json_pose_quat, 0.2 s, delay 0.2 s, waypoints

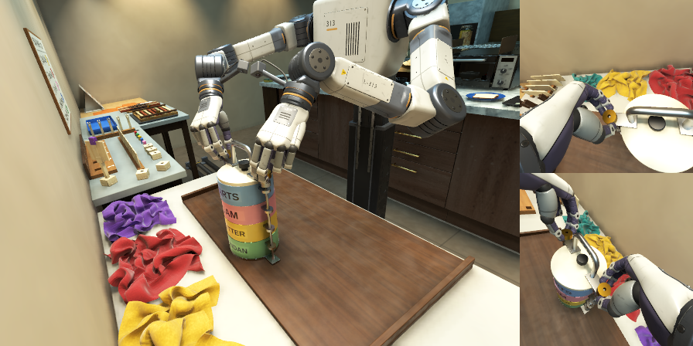R 666 14 248, -13 24 -96, 90 44 -1, 22, tips 15 29 124, 24 65 125, 7 66 125, -10 40 66, -21 39 59. L 689 180 249, 9 -25 -96, -93 -37 1, 20, tips 15 -29 124, 24 -65 126, 6 -64 125, -10 -40 65, -21 -39 59. Base. Camera 1019 556 488, -58 -69 -43, -73 68 -10
{"right": {"position": [0.666, 0.014, 0.248], "rotation": [0.119, -0.527, -0.839, -0.070], "gripper": 0.022, "thumb": [0.015, 0.029, 0.124], "index": [0.024, 0.065, 0.125], "middle": [0.007, 0.066, 0.125], "ring": [-0.010, 0.040, 0.066], "little": [-0.021, 0.039, 0.059]}, "left": {"position": [0.689, 0.180, 0.249], "rotation": [0.079, 0.819, -0.557, 0.112], "gripper": 0.020, "thumb": [0.015, -0.029, 0.124], "index": [0.024, -0.065, 0.126], "middle": [0.006, -0.064, 0.125], "ring": [-0.010, -0.040, 0.065], "little": [-0.021, -0.039, 0.059]}, "base": [0.000, 0.000, 0.000]}

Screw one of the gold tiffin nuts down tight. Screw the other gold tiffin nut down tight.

{"right": {"position": [0.665, 0.014, 0.248], "rotation": [0.103, -0.677, -0.723, -0.091], "gripper": 0.005, "thumb": [0.017, 0.043, 0.120], "index": [0.023, 0.058, 0.124], "middle": [0.006, 0.059, 0.123], "ring": [-0.010, 0.040, 0.063], "little": [-0.021, 0.039, 0.057]}, "left": {"position": [0.690, 0.180, 0.250], "rotation": [0.102, 0.672, -0.727, 0.093], "gripper": 0.004, "thumb": [0.017, -0.044, 0.120], "index": [0.022, -0.055, 0.123], "middle": [0.006, -0.058, 0.123], "ring": [-0.010, -0.040, 0.062], "little": [-0.020, -0.039, 0.056]}}
